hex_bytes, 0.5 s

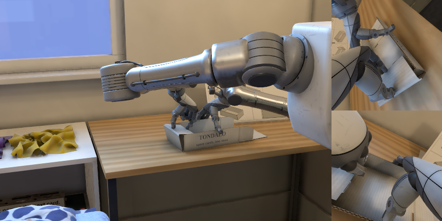R 158 496 1477, -21 96 -16, -33 9 94, 104, tips 6 -39 115, 26 138 117, 7 137 118, -11 140 112. L 52 465 1435, -31 93 21, -88 -20 -44, 27, tips 14 -22 133, 16 -84 135, 6 -47 80, -11 -44 71. Base. Camera 1305, 0 27 96, 100 1 0

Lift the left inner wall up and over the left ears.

8038068068008008000007F582181E8007EE80D8017E78088037F47F87F77FB87FBEC81E7F6D1F80B7607EC80B87C7F08008027E38008007EC800800800
